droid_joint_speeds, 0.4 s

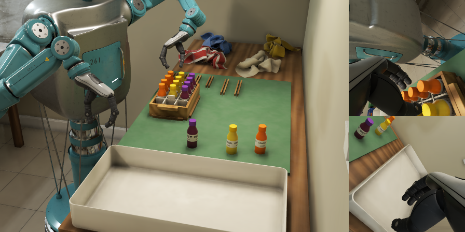R joints 42 60 -13 132 55 -95 17, 463 -327 1001, 9 -24 -97, 94 35 0, 42, tips 15 18 124, 21 75 126, 4 75 126. L joints 44 106 -49 137 138 -60 -126, 275 274 952, 33 -32 -89, 67 74 -1, 43, tips 15 -18 125, 21 -76 126, 4 -75 125. Torso joints 261. Base. Camera 1270 -1045 1560, -53 71 -46, 80 60 0

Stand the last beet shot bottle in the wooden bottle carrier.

[0.00, 0.00, 0.00, 0.00, 0.00, 0.00, 0.00, 0.56, 0.000, 0.000, 0.000, 0.000, 0.000, 0.000, 0.000, 0.000, 0.000, -0.11, -0.06, 0.28, -0.27, 0.07, 0.19, 0.54, 0.56, 0.000, 0.000, 0.000, 0.000, 0.000, 0.000, 0.000, 0.000, 0.000, -0.001, 0.000, 0.000, 0.000]
